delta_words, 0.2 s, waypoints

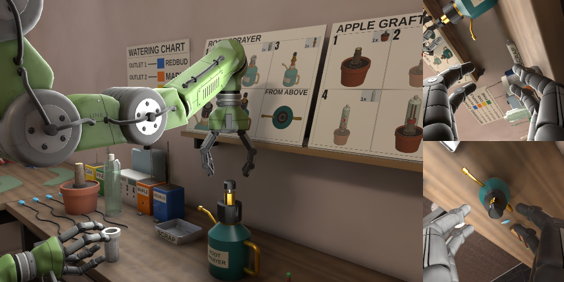R 39 196 855, 0 100 0, 100 0 -4, 67, tips 18 -42 147, 18 41 147, -18 41 147, -18 -41 147. L -266 372 830, 77 -2 64, -30 87 39, 56, tips 18 36 146, 18 -36 146, -18 -36 146, -18 36 146. Base. Camera 455, 0 15 99, 100 0 0

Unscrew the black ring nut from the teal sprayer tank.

R right 0 close 1t500500500i500500500m500500500r500500500 L right 25 up 9 near 13 tipnear 22 cw 5 tipright 13 open 1t500500500i500500500m500500500r500500500 B500500500
